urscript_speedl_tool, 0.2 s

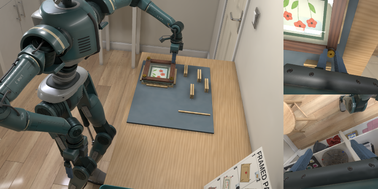R -225 987 791, 0 100 -1, 35 1 94, 110. L 228 936 1553, 0 100 0, 22 0 98, 20. Base. Camera 1003, 2 61 79, 100 -4 0

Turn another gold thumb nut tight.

speedl(in_tool([0.000, 0.000, 0.000, 0.00, 0.00, 0.00]), a=5) # right
rq_move(0) # right
speedl(in_tool([0.000, 0.000, 0.000, 0.00, 0.00, -1.49]), a=5) # left
rq_move(174) # left
set_base([0.000, 0.000, 0.00])
